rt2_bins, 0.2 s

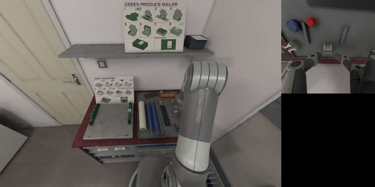R 532 -183 63, 10 -33 -94, 98 18 4, 40, tips 0 -33 176, 30 125 157, 0 31 178, -30 123 159. Base. Camera 22 165 816, 72 7 -69, 10 -99 0

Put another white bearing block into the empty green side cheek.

0 128 128 118 128 128 128 187 128 128 128 128 128 128 128 128 128 128 128 128 128 128 128
